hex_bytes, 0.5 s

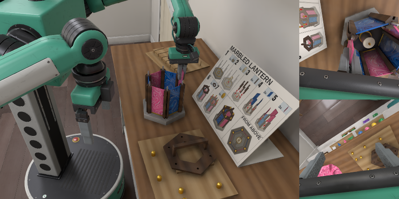R -121 418 438, 0 100 0, 18 0 98, 110. L 132 560 849, -1 100 1, -100 -1 -8, 2. Base. Camera 740, 1 63 78, 100 -1 0

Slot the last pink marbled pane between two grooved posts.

80080080080080080000080D7FDA167FB7EC801E12800800800
